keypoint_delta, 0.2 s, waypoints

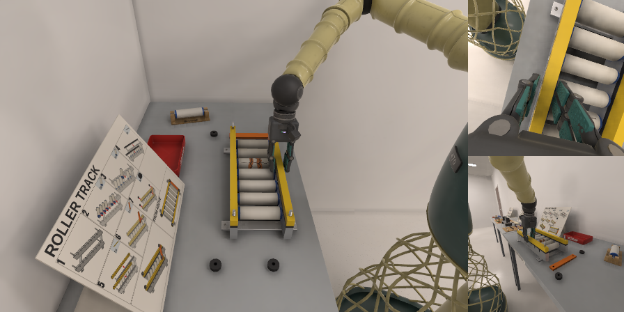R 152 586 684, -1 98 -21, -100 -1 -1, 34. Base. Camera 665, 1 63 77, 100 -2 0

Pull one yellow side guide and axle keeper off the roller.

R500499500467501500535501500 B500500500
